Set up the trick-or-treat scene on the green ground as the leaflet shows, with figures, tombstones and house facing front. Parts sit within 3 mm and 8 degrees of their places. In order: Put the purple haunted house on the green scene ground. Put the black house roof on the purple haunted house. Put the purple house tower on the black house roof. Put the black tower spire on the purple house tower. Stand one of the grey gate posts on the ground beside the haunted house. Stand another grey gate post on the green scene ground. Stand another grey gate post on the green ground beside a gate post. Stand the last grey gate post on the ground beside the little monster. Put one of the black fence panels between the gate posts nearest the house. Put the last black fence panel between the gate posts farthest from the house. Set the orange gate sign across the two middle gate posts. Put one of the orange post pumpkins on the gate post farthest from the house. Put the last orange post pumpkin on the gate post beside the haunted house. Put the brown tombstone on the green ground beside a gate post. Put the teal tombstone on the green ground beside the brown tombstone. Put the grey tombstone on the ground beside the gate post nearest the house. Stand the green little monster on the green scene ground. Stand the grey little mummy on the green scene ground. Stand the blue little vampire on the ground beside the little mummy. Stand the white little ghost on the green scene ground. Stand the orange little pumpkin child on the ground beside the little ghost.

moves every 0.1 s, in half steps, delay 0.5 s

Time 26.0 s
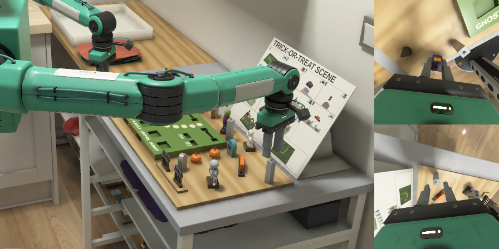C527 R568702607500600500431500428036e492640553 L442713741501600500467500406025e365643791

L608454463502458500500
L608474463500460498500
L606492464500460498500
L601498467500462498500
L593500469500464498500e590480457
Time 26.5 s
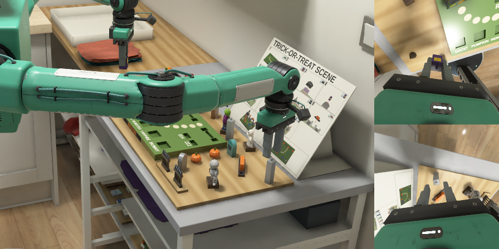C527 R568702607500600500431500428036e492640553 L462690734501600500491500400025e384634791

L574500476500472498500
L553500481501480498500
L527506491501488498500
L510508498
L500506500
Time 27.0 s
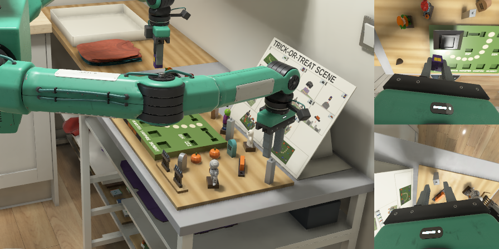C527 R568702607500600500431500428036e492640553 L490686725501600500528500404025e414624782

L498502499
hold
hold
hold
hold
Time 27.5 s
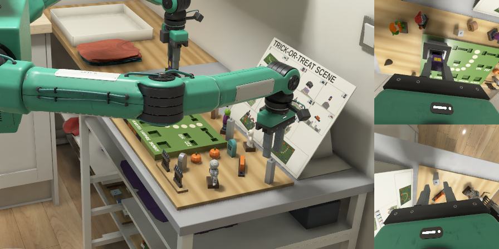C527 R568702607500600500431500428036e492639552 L501687722501600500541500409025e425622776

hold
L498498499
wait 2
L498500499
L498504500499500502500
L500506500
L500506500
L500506498
L498506499
L498506499
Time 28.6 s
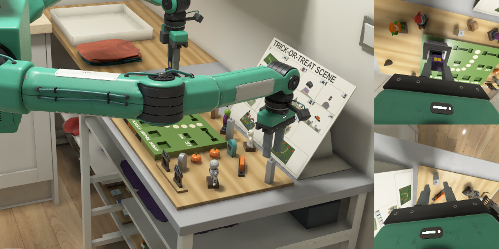C527 R568702607500600500431500428036e492639552 L500688722501600500540500408025e425623776

L498506499
L498506499
L498506499
L498504499
L498502499
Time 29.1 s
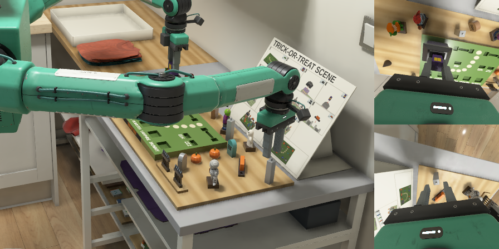C527 R568702607500600500431500428036e492639552 L501690722500600500540499408025e425624776

L498500499500500500510
hold
hold
hold
hold
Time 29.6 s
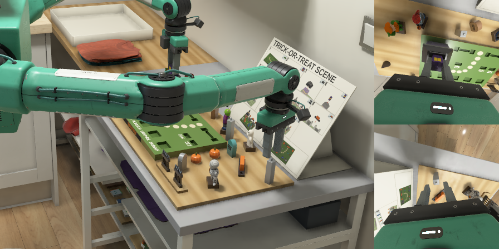C527 R568702607500600500431500428036e492639552 L501692722500600500540499408025e425625776

hold
L500484498
L498470499
L496452499e497478497
L491444504500498500515
L473456517500494500500
L454478532500490500500
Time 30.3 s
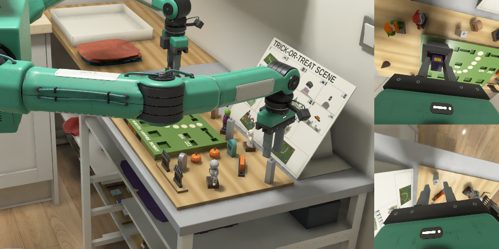C527 R568702607500600500431500428036e492639552 L501693722500600499540499409035e425625776

L430492552500486500500
L413498565500482500500
L402512571500480500500
L400528572502478500500
L400548572502478500500
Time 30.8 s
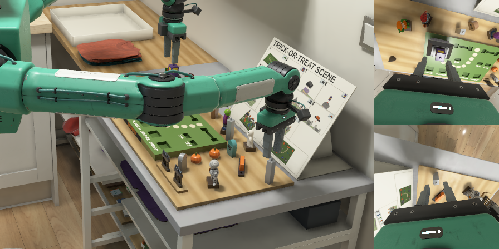C527 R568702607500600500431500428036e492640552 L497682725500600499543499410050e422621778

L402564571500478500500
L404576571500480502500
L409580566500482502500
L424574552500484500500
L444564539500488500500
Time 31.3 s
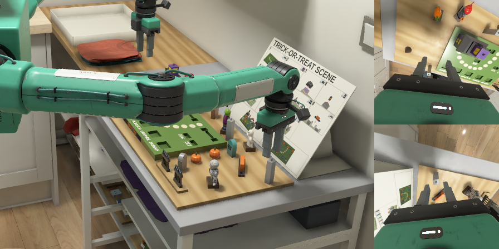C527 R568702607500600500431500428036e492640552 L474686743502600500558499419050e396629789

L468546520502494500500
L485528508
L496512501500498500500
hold
hold
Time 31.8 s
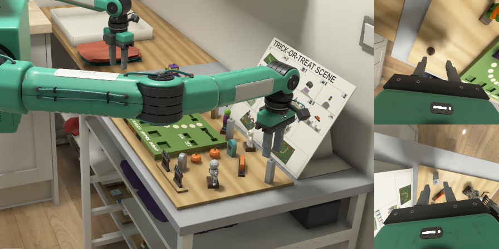C527 R568702607500600500431500428036e492640553 L451706760501600499571499430050e365642791

hold
hold
hold
hold
L499496496
hold
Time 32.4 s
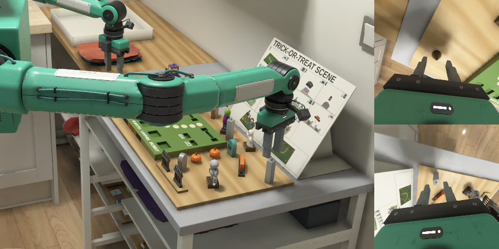C527 R568702607500600500431500428036e492640553 L448712762501600500573499431050e360644791

hold
L500498498
hold
L498500499
L498502499
L498508499502502500500
L498520500
L498534499
L500544498
L500540498
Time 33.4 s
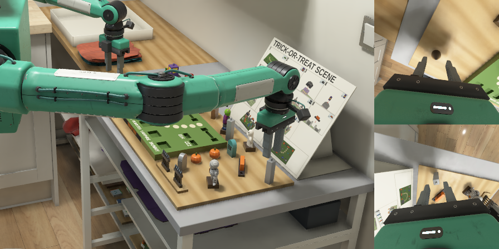C527 R568702607500600500431500428036e492640553 L449712762501600500573499431050e360644791

L498528499
L498514499
hold
hold
L500498498500500500460
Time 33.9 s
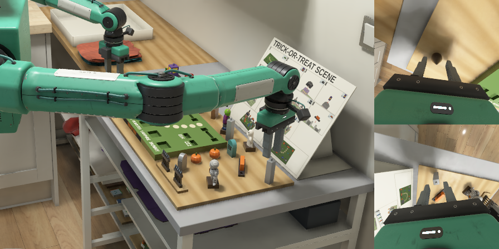C527 R568702607500600500431500428036e492640553 L449719762501600500572499431050e361644791

L500498498500500500460
L498498499500500500460
hold
hold
hold
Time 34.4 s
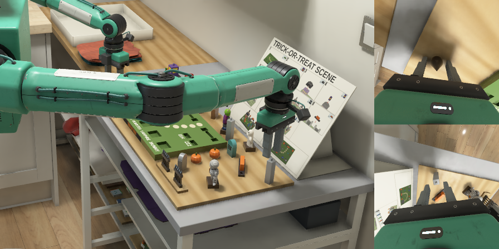C527 R568702607500600500431500428036e492640553 L449724762501600500572499431050e363644791

L501486496
L506472492500496500500
L519452483500490500500
L532434472500486502500
L554420458500478502500
L569414446500470500500
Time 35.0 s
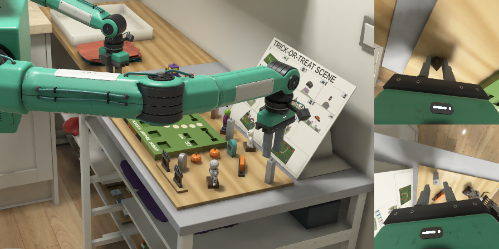C527 R568702607500600500431500428036e492640553 L449724763501600500572499431030e363644791

L579412437500466500500
L584412432500464500500e615434488
L586412431500462500500
L587412433502462500500
L584428432500462500500
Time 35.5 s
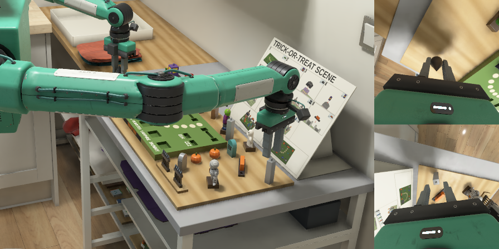C527 R568702607500600500431500428036e492640553 L456710757501600500579500439030e370642792

L585444434500462498500
L579466437500464498500e598460453
L570484442500468498500
L555494454500476498500
L537498468500484498500
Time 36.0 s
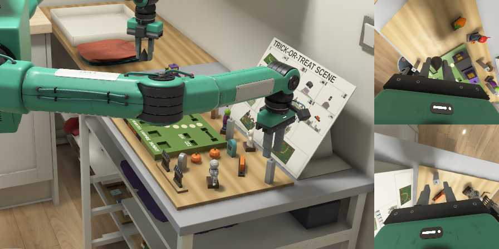C527 R568702607500600500431500428036e492640553 L478687740500600500595500468030e399627788

L519504483500490498500
L506508492
L500506498
L498502500
hold
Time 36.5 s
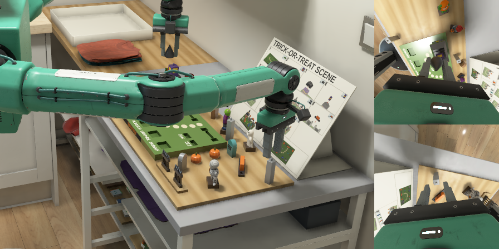C527 R568702607500600500431500428036e492640553 L498679724500600500600500498030e421618777

hold
hold
hold
hold
hold
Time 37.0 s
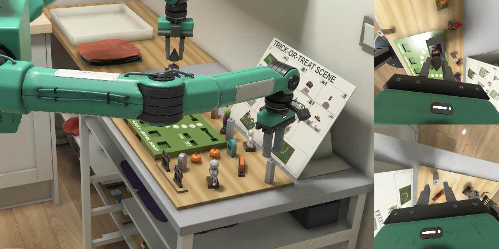C527 R568702607500600500431500428036e492640552 L501681722501600500600499503030e424619776

L498498499
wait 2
L498500499
L498504499
L496506499
L496506499502500500500
L498506499
L500506498
L498506499
L498506499
L498506499
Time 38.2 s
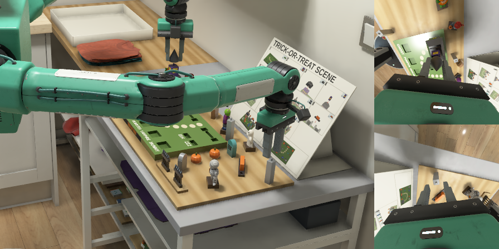C527 R568702607500600500431500428036e492640552 L501682722501600500600499502030e424619776

L498506499
L498506499
hold
L500500498500500500510
hold
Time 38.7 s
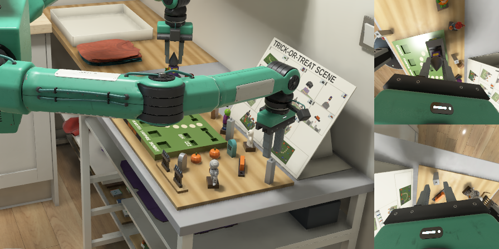C527 R568702607500600500431500428036e492640552 L501684722501600500600499502030e424620776

hold
hold
hold
hold
L498484499
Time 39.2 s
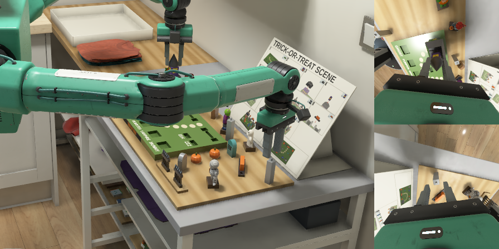C527 R568702607500600500431500428036e492640552 L501686722501600500600499502036e424621776

L498466499
L500446498500498500500e504476491
L505438497500496500500
L524452488500484500500
L545476481500470500496
L571498472500454500500
L589514468500442500500e578494440
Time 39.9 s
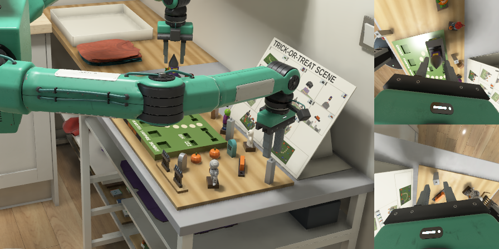C527 R568702607500600500431500428036e492640552 L501683722501600500600499502040e424620776

L581536470500446500500
L560554477500460500500
L532572486500476498500
L511582495
L500580500e514534497
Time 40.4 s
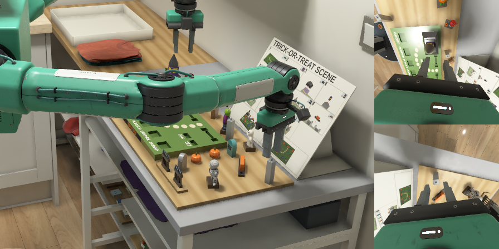C527 R568702607500600500431500428036e492640553 L510674719501600500597499524036e431615770

L498570499
L498550499
L498532499
L498512500
L498502499
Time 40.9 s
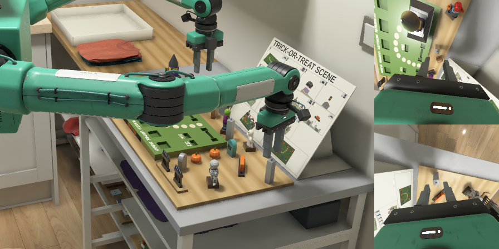C527 R568702607500600500431500428036e492639552 L524689714501600500585500553036e444620761

hold
hold
L498500500502498500500
L498506500502496500500
L498520500
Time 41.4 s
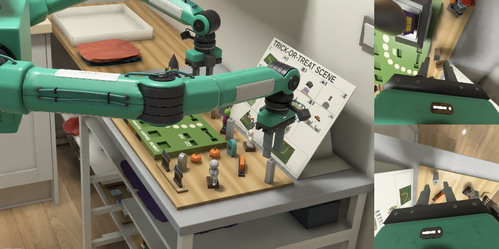C527 R568702607500600500431500428036e492639552 L524702714501600500585499552036e445625761

L498534500
L498546500
L500550498e512522491
L498542499
L498524499
L498510499
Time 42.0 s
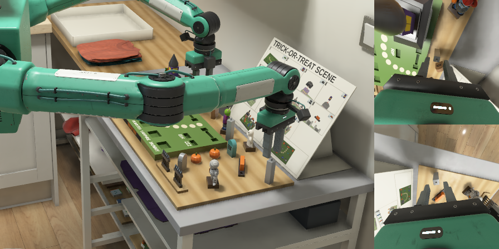C527 R568702607500600500431500428036e492640552 L524704714501600500584499554036e446626761

L498502499
hold
L498498500500500500464
hold
L498498499
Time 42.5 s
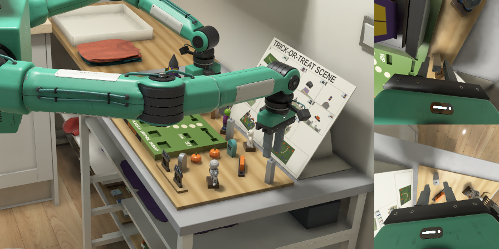C527 R568702607500600500431500428036e492640552 L524715714501600500584499554036e447631760

hold
hold
hold
L498486499
L498472499
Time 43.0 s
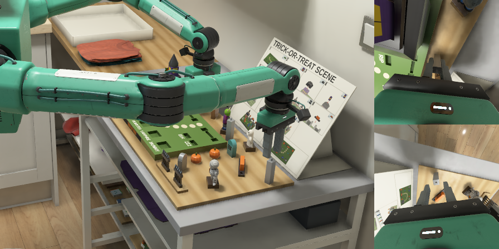C527 R568702607500600500431500428036e492639552 L524716714501600500584499554018e448631760

L493456496500502500500
L483450488500504500500
L465460476500510500500
L450478465500516500500e489484507
L450492463500518500500e491490506
L457498467498516500500e493496506
L472506480498510500500
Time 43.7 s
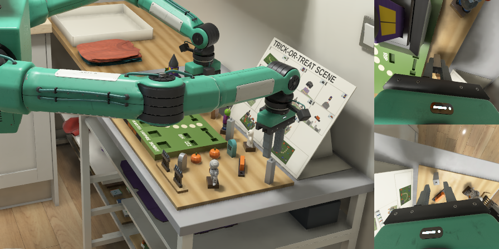C527 R568702607500600500431500428036e492640552 L524711714501600500585499553017e447629760

L487510491
hold
hold
L498498499
hold
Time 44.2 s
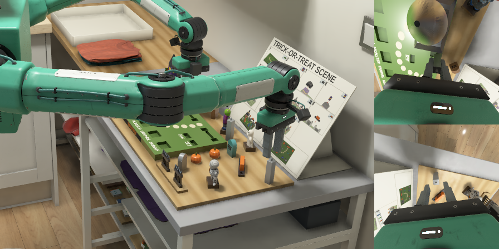C527 R568702607500600500431500428036e492639552 L513706706502600500591499542017e443625763

hold
L498502500
L498506500502502500500
L498508499
L498508499
L498508499
L498508500
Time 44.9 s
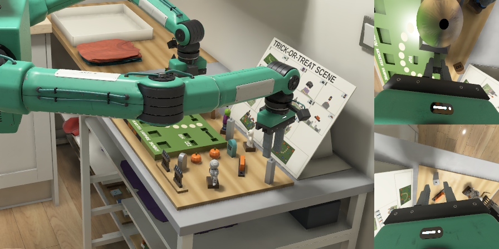C527 R568702607500600500431500428036e492640552 L512707705501600500591499541017e443626763

L498508500
L498506499
L498506499
L498506499
L498506500
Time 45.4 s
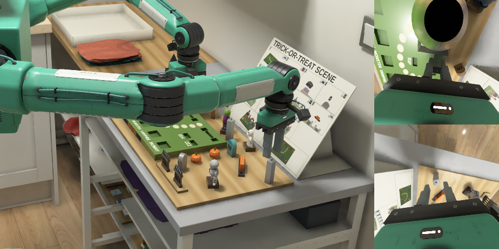C527 R568702607500600500431500428036e492640552 L512710705501600500592499540017e443627763

L498502499502500500510
L498500499
L500498498500500500500
hold
L498498500
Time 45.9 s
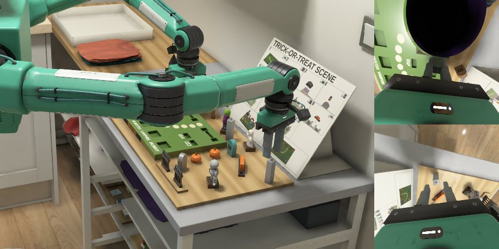C527 R568702607500600500431500428036e492640552 L512712705502600500592498540017e444628763

hold
hold
hold
R500500498500502500500 L498484499
R500506498500506500500 L498464499
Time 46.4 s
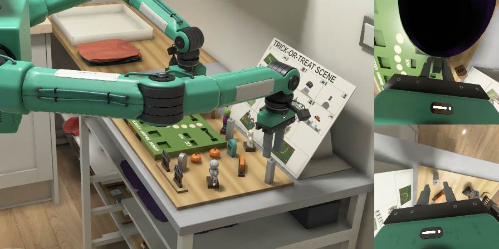C527 R568702607500600500431500428036e492640552 L512713705501600501592498540027e444628763

R498520499 L498436499500502500500e494470499
R498536499500504498500 L492418500500504500509e490462500
R498548499 L475416506500514500500e475466514
R498552499 L452432514500528500500e460476528
R498540500 L422458525500546500500e443490543
